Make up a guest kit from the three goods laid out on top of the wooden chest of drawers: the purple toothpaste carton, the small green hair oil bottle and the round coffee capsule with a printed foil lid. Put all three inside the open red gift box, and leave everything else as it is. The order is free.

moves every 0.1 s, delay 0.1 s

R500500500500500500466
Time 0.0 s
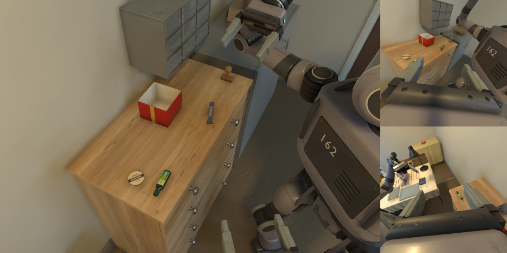C548 R531599401442544432425502566094e551636474 L530635308492528596600497509094e587666241

R496508499
R490520497501499500500
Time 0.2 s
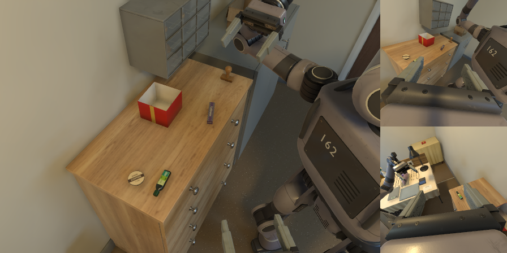C548 R530601400442545432425502566065e552637474 L530635308493528596600497509094e587666241

R483532496502498499500e506526503
R479540495503497498500e498536496
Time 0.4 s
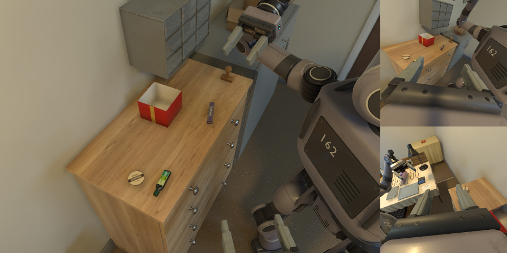C548 R527606400443546432424501565060e554642476 L530635308492528596600497509094e587667241

R477545493504496497500
R477548493506495497500
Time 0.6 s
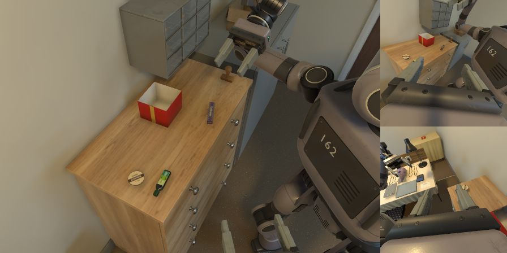C548 R521618398447550431421501562060e553651474 L530635308493528596600497509094e587666241

R477549494507494497500
R477549494507494496500
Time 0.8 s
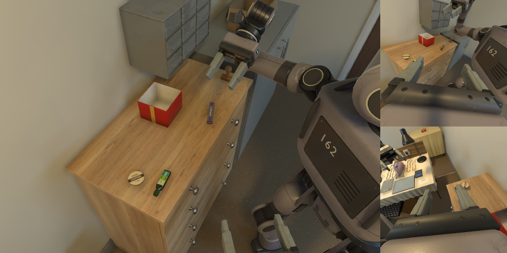C548 R517626397450553432419500559060e553658472 L530635308492528596600497509094e587666241

R477548494507494496500e502527491
R477548494507494497500e503524491
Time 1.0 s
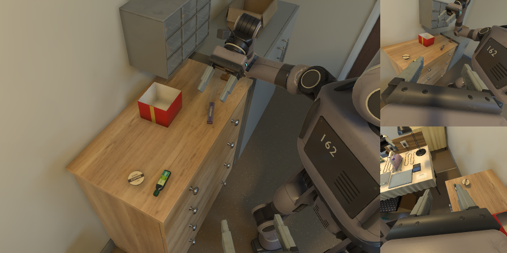C548 R510639395456559432416500554060e554664470 L530635308492528596600497509094e587666241

R476549494507494497500e503520491
R476548494507494496500
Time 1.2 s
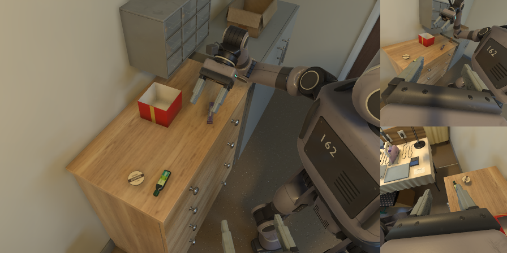C548 R505650394461564433413499550060e555669469 L530635308492528596600497509094e587666241

R477548494507494496500
R477548494507494497500
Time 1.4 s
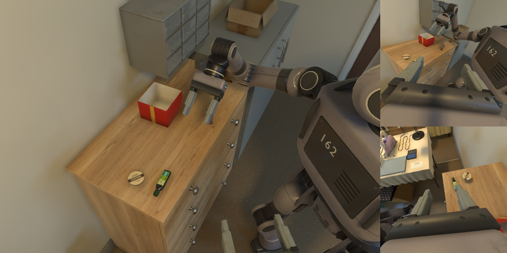C548 R501658393465567435412499547060e555672467 L530635308492528596600497509094e587666241

R477548494507494497500
R476548494507495497500
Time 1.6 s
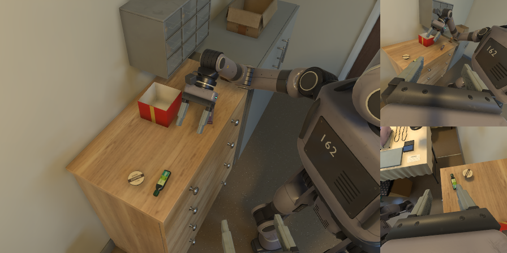C548 R496668392470571437410499543060e554674465 L530635308492528596600497509094e587666241

R476547495507495497500
R476546495506495497500
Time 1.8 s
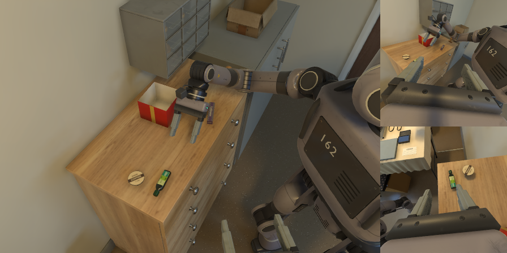C548 R489681390475576440407500538060e553676462 L530635308492528596600497509094e587666241

R478542495504496498500
R481537495503498499500e496512485
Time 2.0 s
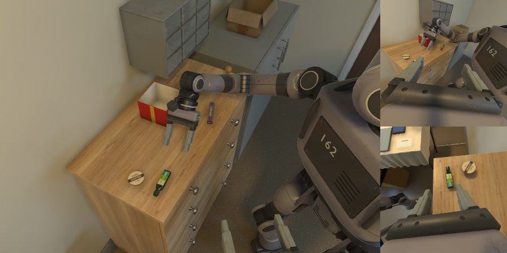C548 R486688389478577441407500536060e551678459 L530635308492528596600497509094e587666241

R486526497
R492513498
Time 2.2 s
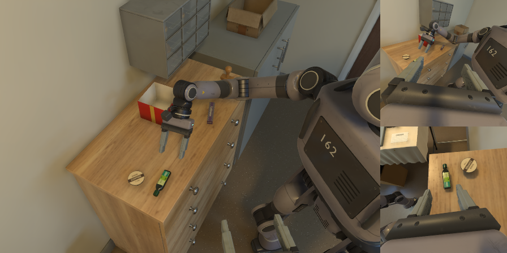C548 R482694388478578442406500535060e550680456 L530635308492528596600497509094e587666241

R497504500
hold
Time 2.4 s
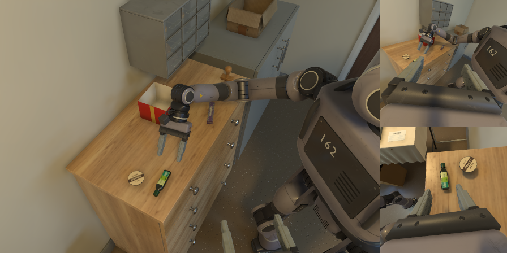C548 R482695388478578442406500535060e550681456 L530635308492528596600497509094e587666241

R500500500
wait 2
R497510494500501500500
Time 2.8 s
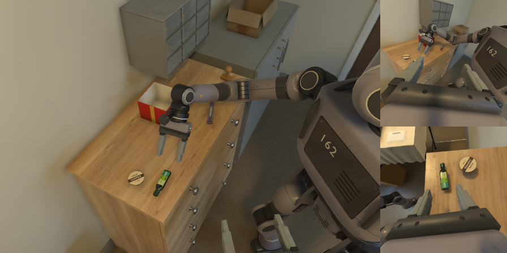C548 R482695388478578442407500536060e550681456 L530635308492528596600497509094e587666241

R494520488500502500500
R494526484500502500500
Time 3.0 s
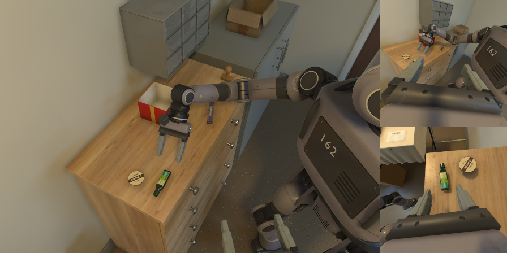C548 R480700386477578442407500537060e550682454 L530635308493528596600497509094e587666241

R494525485500502500500
R495521487
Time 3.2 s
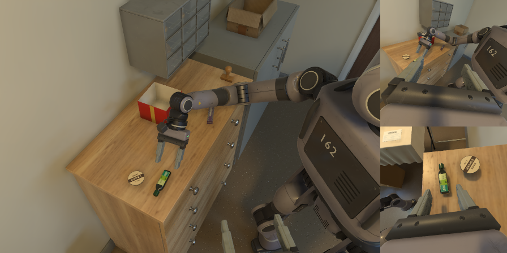C548 R479704383477578442407500538060e550684451 L530635308493528596600497509094e587666241

R496515491500501500460
R498508495
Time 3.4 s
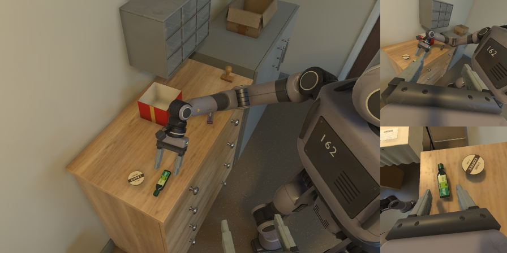C548 R478709380476578442408500539060e550686449 L530635308493528596600497509094e587666241

R499504498
hold
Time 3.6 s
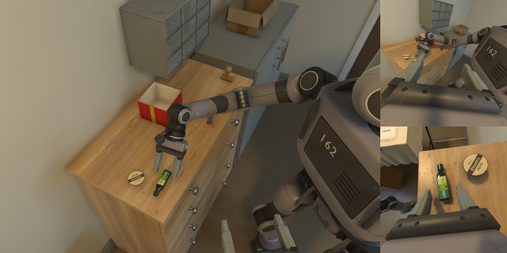C548 R478710380476578443408500539039e550686449 L530635308493528596600497509094e587666241

hold
hold
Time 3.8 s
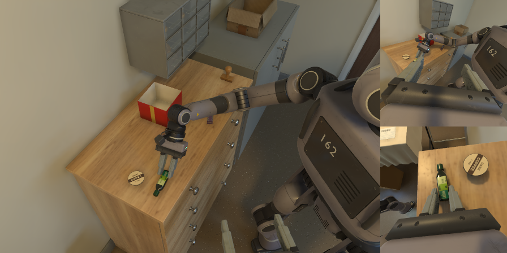C548 R478710380476578443408500539027e550686449 L530635308493528596600497509094e587666241

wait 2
R501488501500501500490
R501476502500503500500
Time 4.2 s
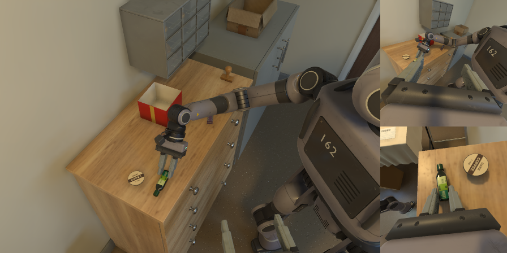C548 R478708380476578443408500539027e549685449 L530635308493528596600497509094e587666241

R502469506501508499500
R502469511502514498500
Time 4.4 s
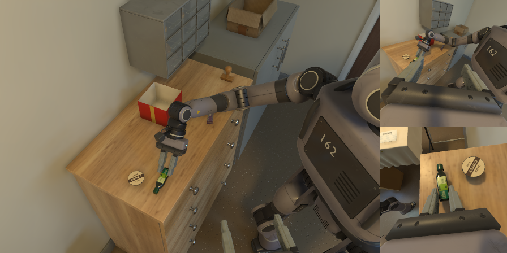C548 R478701381473579445410501544027e548683450 L530635308493528596600497509094e587666241

R500473514502517497500e498494505
R499479514502518497500
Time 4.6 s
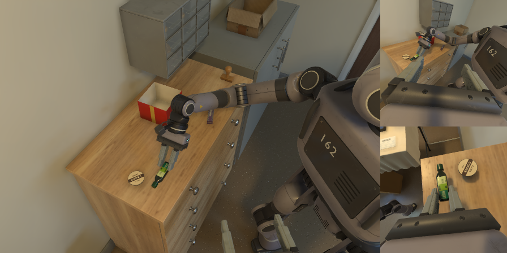C548 R479695384468580450417502555027e548682452 L530635308493528596600497509094e587666241

R498483515502518497500
R497485517502518497500
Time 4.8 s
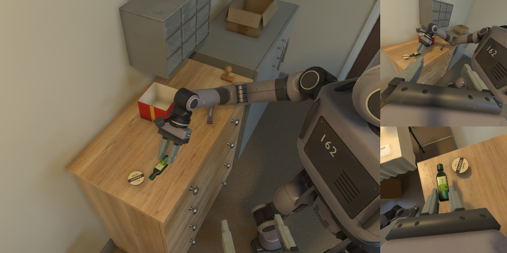C548 R478692387464582455425503566027e547681452 L530635308493528596600497509094e587666241

R497487519502518497500
R498488519503518497500
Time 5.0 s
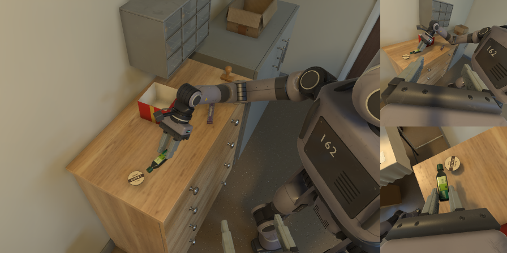C548 R478689390461583460432503573027e547679453 L530635308493528596600497509094e587666241

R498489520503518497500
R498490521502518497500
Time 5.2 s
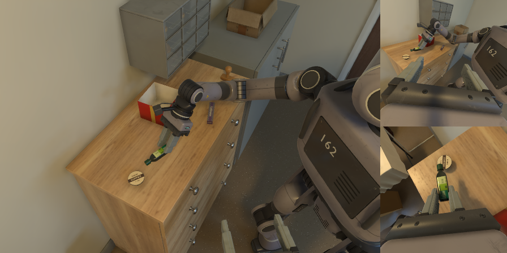C548 R477686396457585469446503584027e546678454 L530635308493528596600497509094e587666241

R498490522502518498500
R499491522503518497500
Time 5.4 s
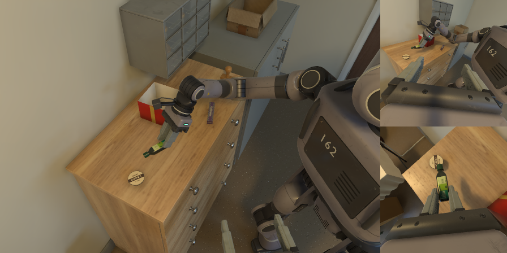C548 R477684400455586476457503590027e546676455 L530635308493528596600497509094e587666241

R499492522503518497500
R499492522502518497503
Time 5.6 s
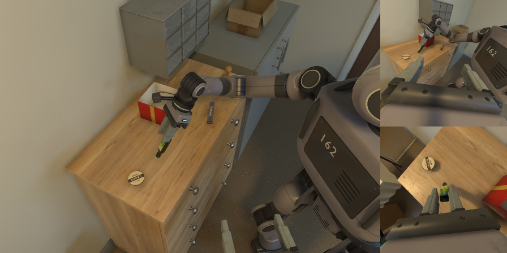C548 R477683404455587482467502594017e545675455 L530635308493528596600497509094e587666241

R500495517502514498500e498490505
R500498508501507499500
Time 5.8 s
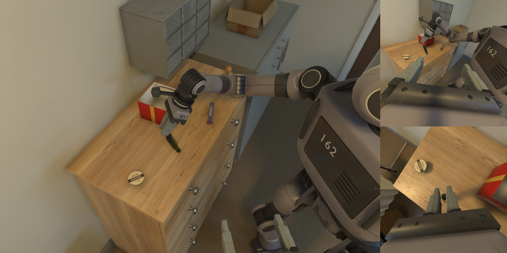C548 R477681408455588489479502598017e545673456 L530635308493528596600497509094e587666241

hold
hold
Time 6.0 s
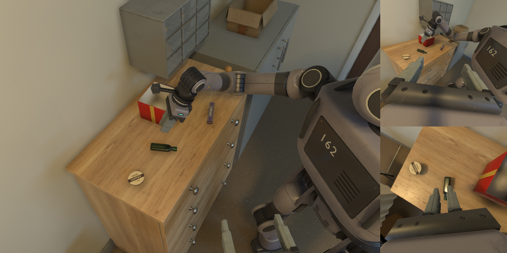C548 R477681409455589491483501599020e545672456 L530635308493528596600497509094e587666241

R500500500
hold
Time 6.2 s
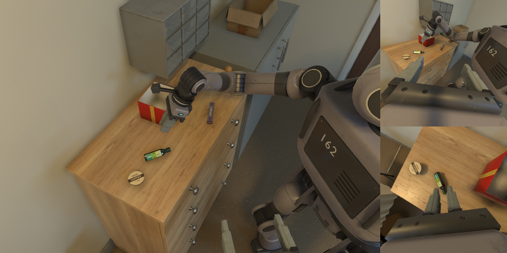C548 R477681409455589491483501598020e545672456 L530635308493528596600497509094e587666241

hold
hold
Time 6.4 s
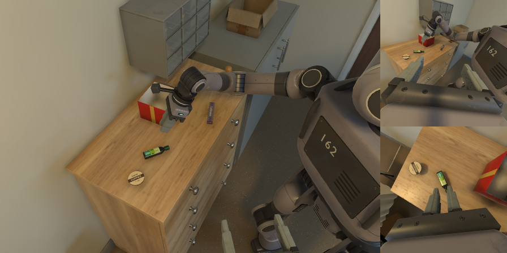C548 R477681409455589491483501598020e545672456 L530635308493528596600497509094e587666241

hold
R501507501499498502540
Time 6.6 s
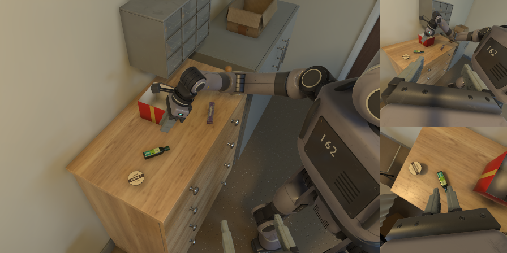C548 R477681409455589491483501598020e545672456 L530635308493528596600497509094e587666241

R501515501499496505500
R501519501498493507500
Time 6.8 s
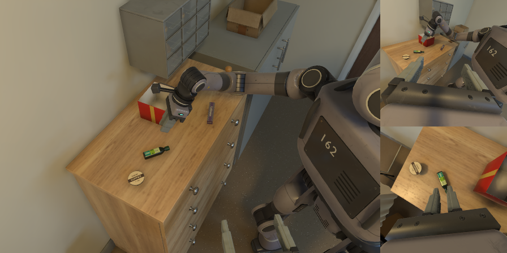C548 R477684410452587489480501598020e548674459 L530635308493528596600497509094e587666241

R501519501497491509500
R502519501497490510500
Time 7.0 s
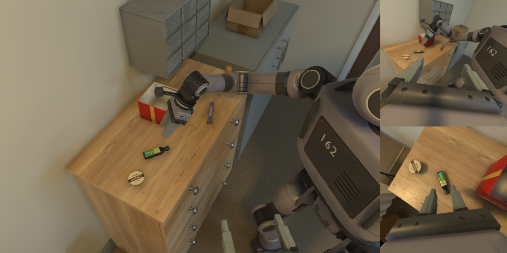C548 R477688410447584484474502596060e553675463 L530635308493528596600497509094e587666241

R502519501497491510500
R502518501497492509500
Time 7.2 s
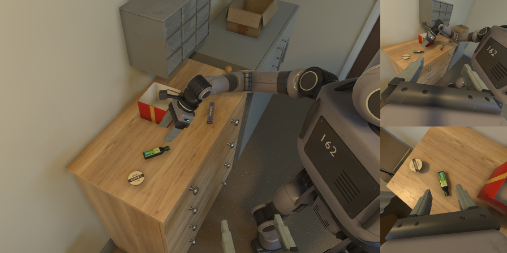C548 R478692410442579479467501594060e559677467 L530635308493528596600497509094e587666241

R502515501498493507500
R501510501499496504500
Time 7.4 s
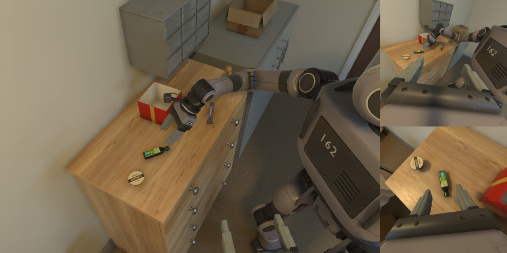C548 R478696411439575475462500592060e563677469 L530635308493528596600497509094e587666241

R501506501
hold
